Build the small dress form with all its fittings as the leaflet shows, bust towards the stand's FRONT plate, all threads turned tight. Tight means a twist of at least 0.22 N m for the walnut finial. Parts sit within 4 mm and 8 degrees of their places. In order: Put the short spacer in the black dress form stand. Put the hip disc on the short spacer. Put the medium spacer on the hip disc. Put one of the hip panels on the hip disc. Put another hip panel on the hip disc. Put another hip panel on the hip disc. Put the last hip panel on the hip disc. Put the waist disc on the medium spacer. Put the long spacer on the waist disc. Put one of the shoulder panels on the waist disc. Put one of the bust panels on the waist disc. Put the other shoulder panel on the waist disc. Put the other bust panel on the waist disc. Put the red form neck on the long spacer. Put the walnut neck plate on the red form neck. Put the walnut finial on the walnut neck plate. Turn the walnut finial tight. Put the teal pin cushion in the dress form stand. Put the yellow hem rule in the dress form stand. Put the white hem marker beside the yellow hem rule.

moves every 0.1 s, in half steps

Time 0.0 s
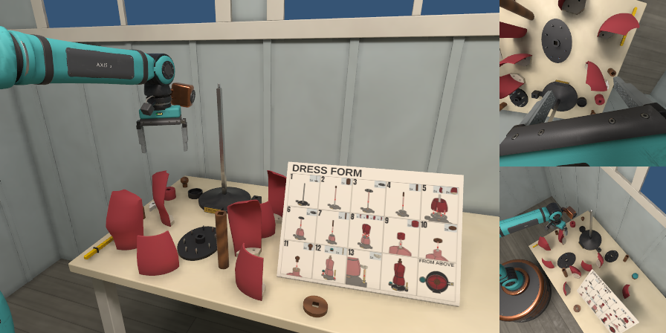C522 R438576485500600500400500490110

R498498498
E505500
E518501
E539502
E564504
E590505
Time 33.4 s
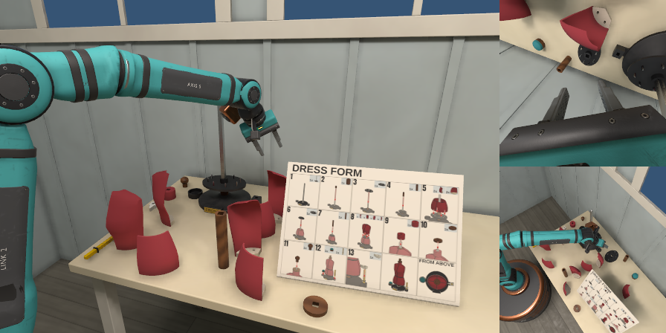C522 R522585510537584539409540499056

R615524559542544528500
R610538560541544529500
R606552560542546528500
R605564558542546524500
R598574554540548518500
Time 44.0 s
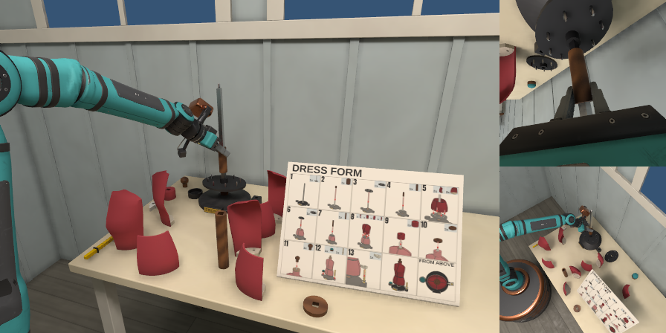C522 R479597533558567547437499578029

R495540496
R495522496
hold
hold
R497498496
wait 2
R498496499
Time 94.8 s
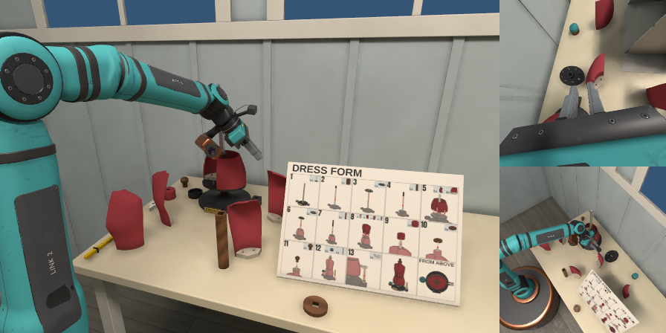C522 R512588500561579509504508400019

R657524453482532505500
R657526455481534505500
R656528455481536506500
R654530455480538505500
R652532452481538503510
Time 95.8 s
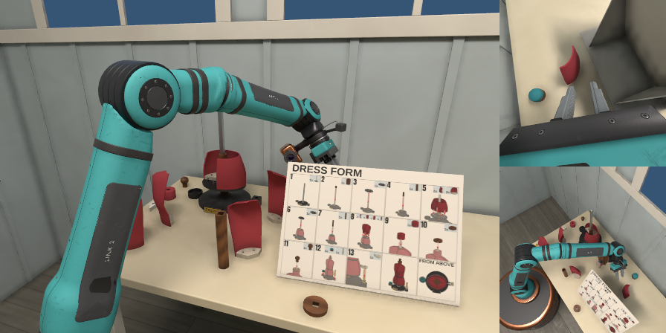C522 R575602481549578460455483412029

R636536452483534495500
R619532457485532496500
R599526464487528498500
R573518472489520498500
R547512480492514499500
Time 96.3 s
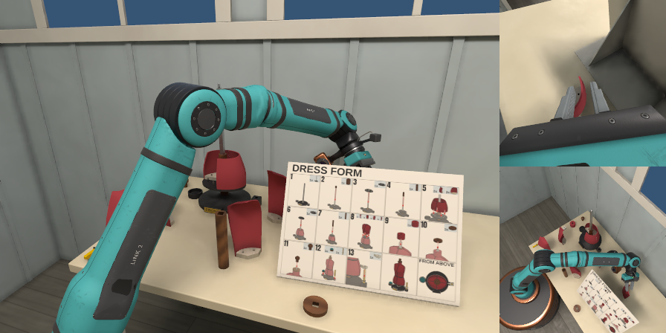C522 R597609473540573444438476425029

R528508488
R515502490499506498500
hold
hold
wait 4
R497496500
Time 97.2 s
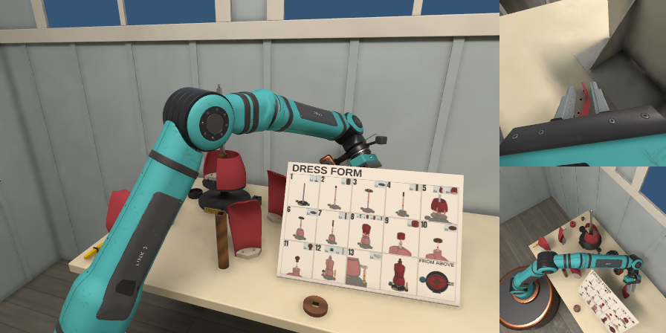C522 R600610472538572442436475427029

hold
hold
R499512493
R499530487
R500546482
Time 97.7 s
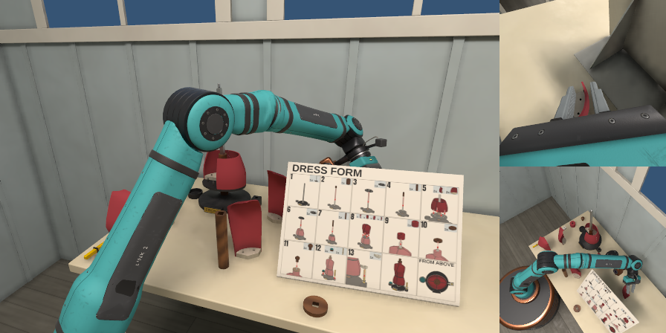C522 R600613471538572442436476427029

R500548482
R499536484
R499524487
R499512490
R499506493
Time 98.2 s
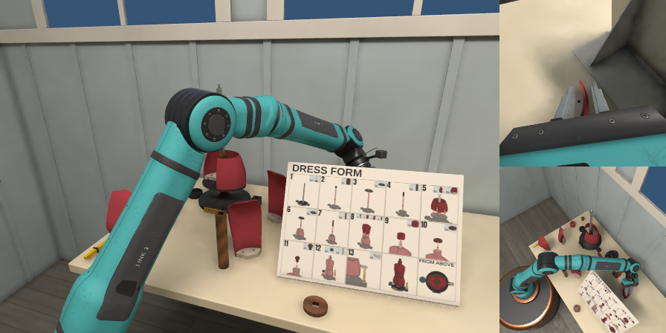C522 R601620469538572442436475427029

hold
hold
R499498499500500500472
hold
hold
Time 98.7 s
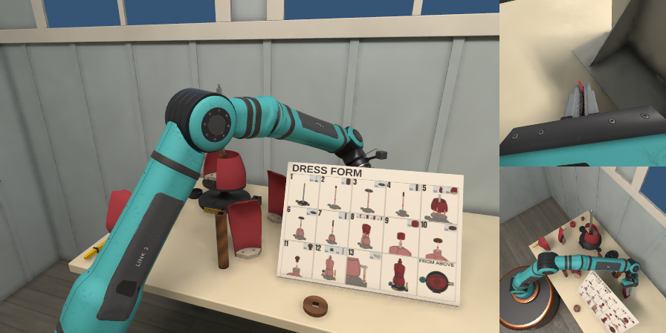C522 R601620468538572442436475427007

hold
hold
R499496499500500500500
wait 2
R497482500
R493464498
R476446500500498500500
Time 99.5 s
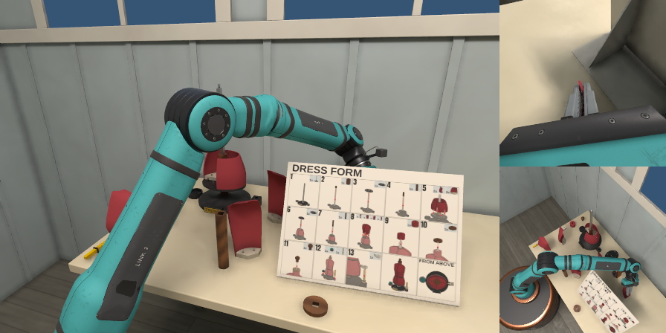C522 R600617469538572442436475427007

R455434503
R426418507499496499500
R406406512499496499500
R391396513499494499500
R386394512502494499500
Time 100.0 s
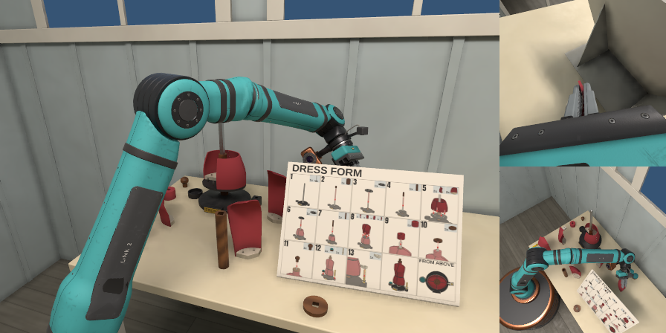C522 R584600471541571442438475425007

R384398512502494499500
R381400510502494499500
R378404511502492499500
R376406510503492500500
R372412510504490499500
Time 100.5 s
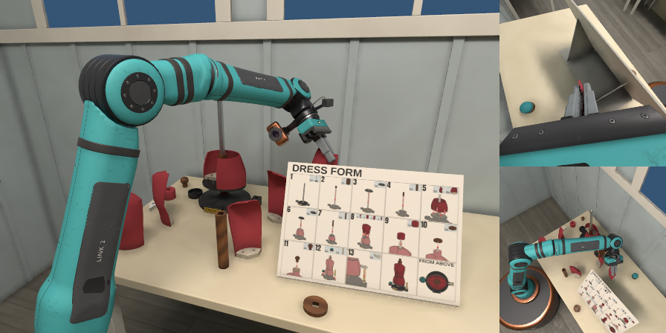C522 R559580473545571446442477422007

R368420509506490501500
R362432512508490501500
R357442513509490503500
R352458517509492504500
R350472521509492504500
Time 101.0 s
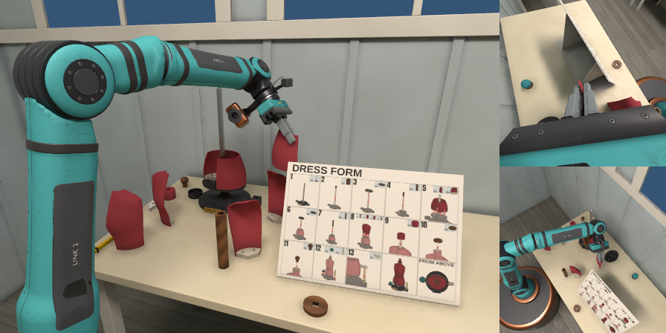C522 R530567476548574453449481416007

R347488526507494508500
R347498531505496509500
R349510538502500508500
R351516546500502509500
R353524551497504508500
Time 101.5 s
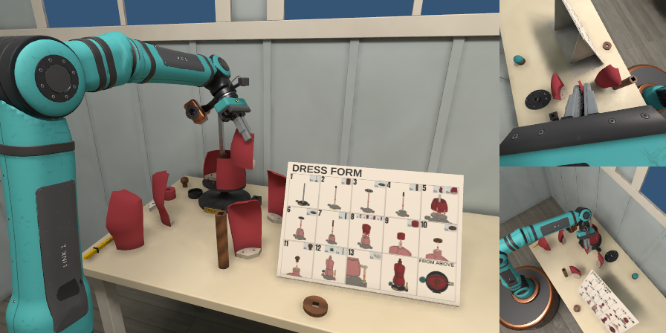C522 R498569484545577456451480415007

R358528555496504509500
R362536565495506507500
R371542572494506506500
R385552584495508503500
R404560595494508499500
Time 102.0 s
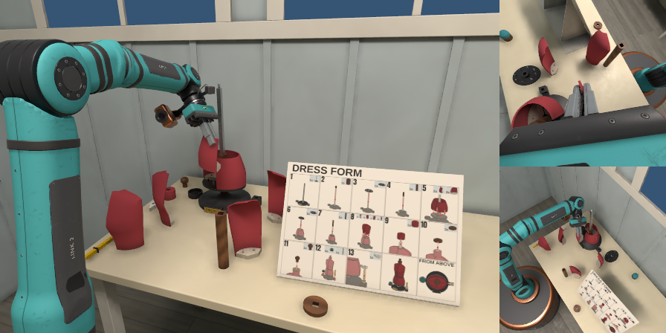C522 R472577499541577451449475418007

R435568602495510496500
R468570602494510492500
R496564588494510492500
R510554572494508492500
R511542544495506494500
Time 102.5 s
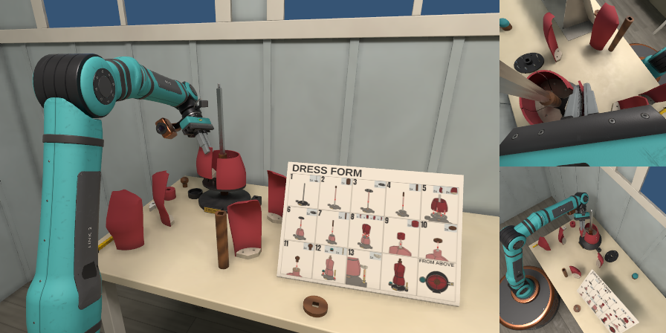C522 R467590518541572445442474423007

R507532522
R502520506
R500510500502500499500
hold
R499500498
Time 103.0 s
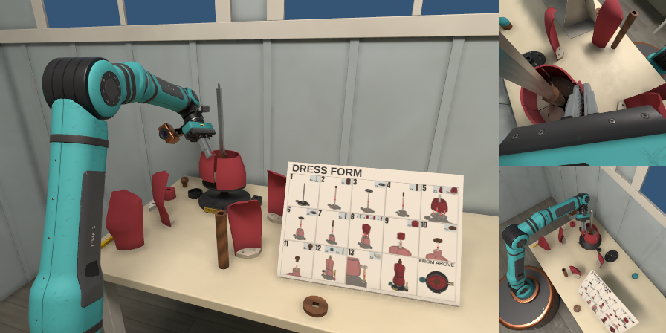C522 R468594520542572444441475423007

hold
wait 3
R502500499
R506502501
R507504502
R507506502
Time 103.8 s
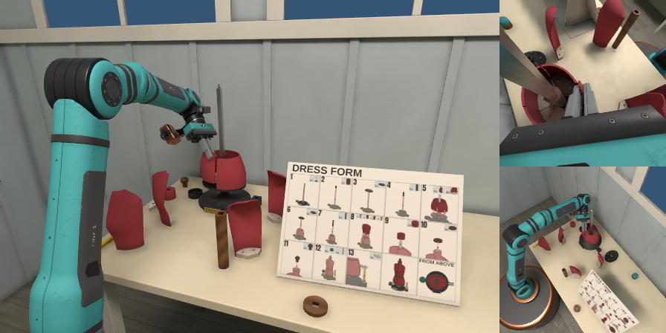C522 R469595520542572444441475423007

R503508500
R502508499
R500510497
R499510498
R499510498
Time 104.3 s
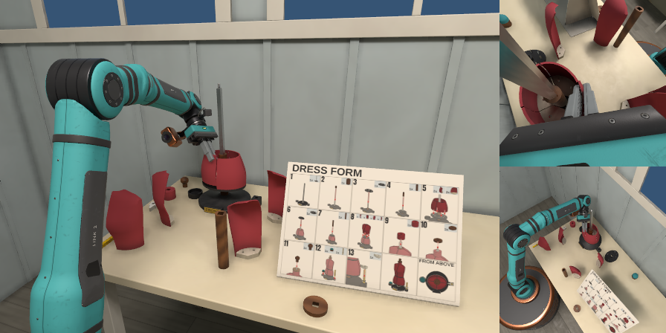C522 R469598520542572444441475423007

R499510498
R499510498
R499510498
R499506498
hold
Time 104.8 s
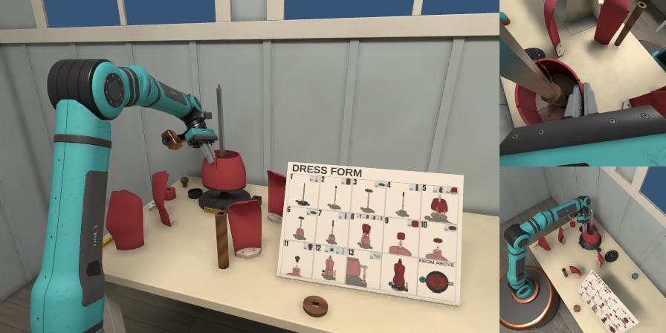C522 R469600520542572444441475423007

hold
hold
R499498498498502501510
hold
hold
hold
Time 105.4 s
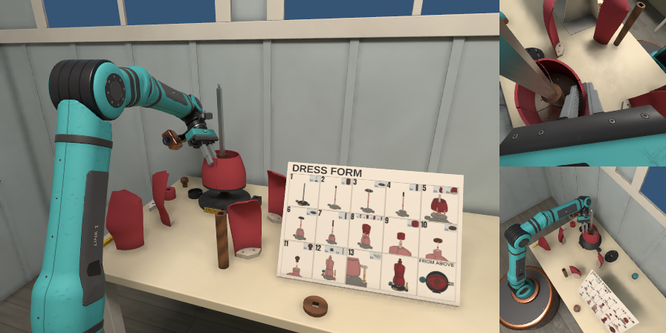C522 R469601520541571443440474424017

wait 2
R488480510
R481466521503498500500
R475452520507498499500
R478448505513498500500
R481436477527496499500
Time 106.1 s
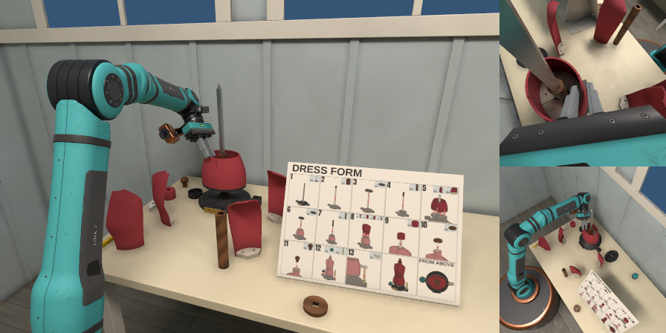C522 R466595523542573446441476423017

R486424452540494500500
R497418436553492502500
R513424432560492506500
R538450439561496514500
R561478447560498523500
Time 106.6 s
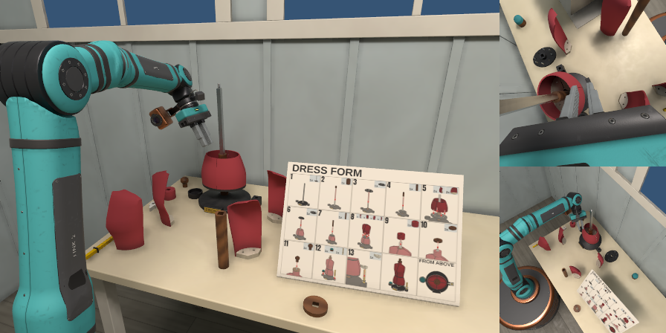C522 R467580512541588476445503417017

R591512461554504530500
R611538474547506535500
R623556486538510535500
R627564500532512534524
R627568511527514532500
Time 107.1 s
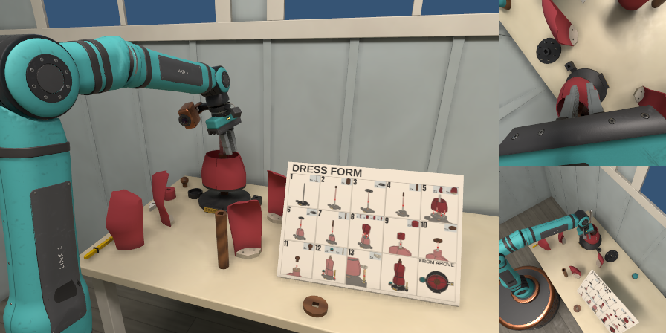C522 R489588507518598505438515423017

R626570523521516530500
R621574533514518526500
R616580540507522520500
R608588545497528514500
R601596545491532508500
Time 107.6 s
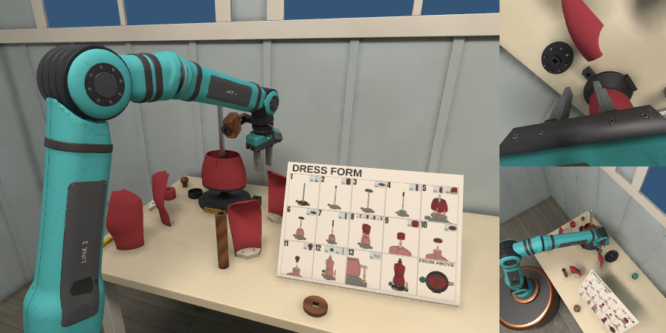C522 R514604514501599513425509434041

R591598543486532503500
R583594538485532502500
R568582531486528501500
R555570526489524499500
R539550519493518499500
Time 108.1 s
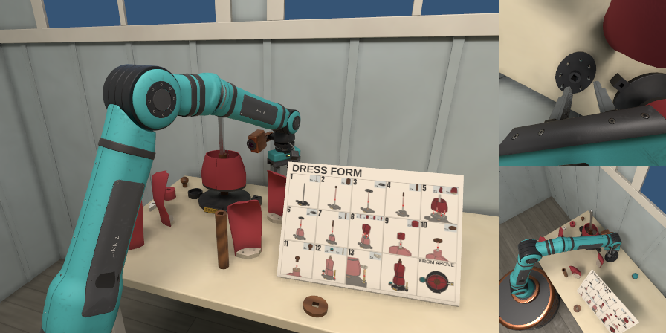C522 R532624522500600503412501452041

R526534512496512499500
R513520506
R506510501498502499500
hold
hold
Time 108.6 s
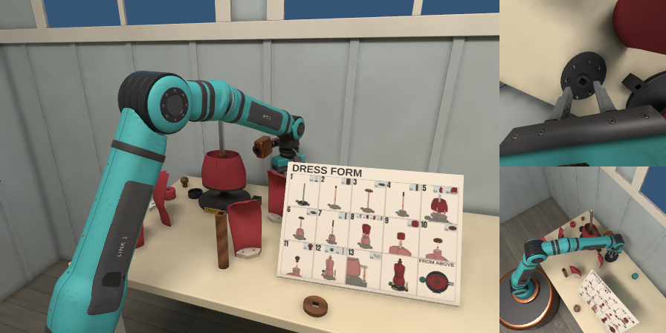C522 R535629524500600500410500456041

hold
R498514499
R498532499
R498550499
R497552496
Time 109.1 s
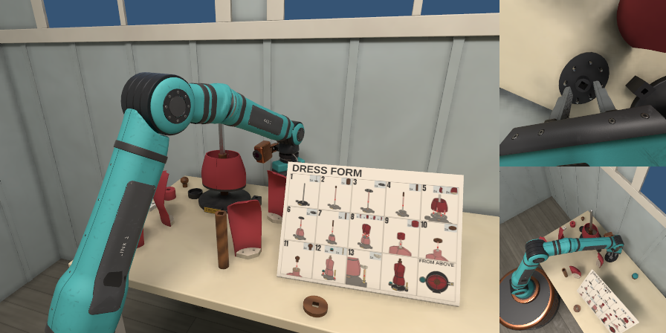C522 R535635524500600500410500456041

R497542496
R499528497
R498514499
hold
R498500499
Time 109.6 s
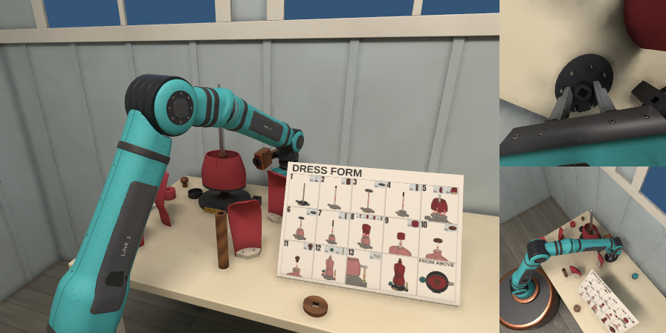C522 R535640524500600500410500456041

R499498497500502500479
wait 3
R498496499
hold
hold
R504484495500498500500
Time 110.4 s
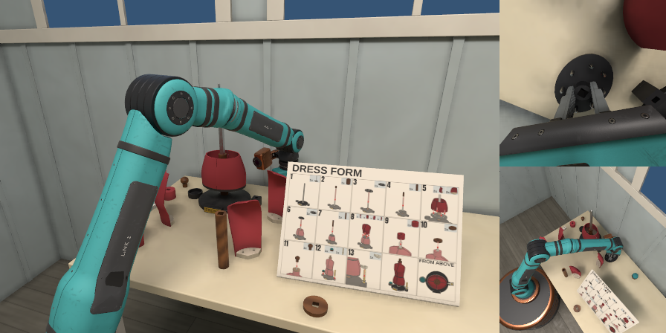C522 R535640524500600500410500457029

R513470491502494501500
R535452477502484501500
R556442463504476502500
R582434448502470501500
R599430436502466501500
